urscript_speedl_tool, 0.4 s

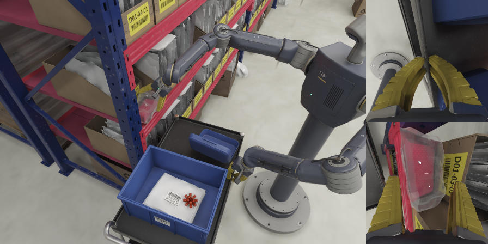R -190 883 1016, -59 81 9, -71 -56 43, 110. L 245 1103 668, -30 95 13, -86 -33 38, 5. Camera 1959, 0 72 69, 100 1 0

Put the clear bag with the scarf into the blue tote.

speedl(in_tool([-0.001, 0.002, 0.111, 0.00, 0.00, 0.00]), a=5) # right
rq_move(0) # right
speedl(in_tool([0.000, 0.000, 0.000, 0.00, 0.00, 0.00]), a=5) # left
rq_move(254) # left
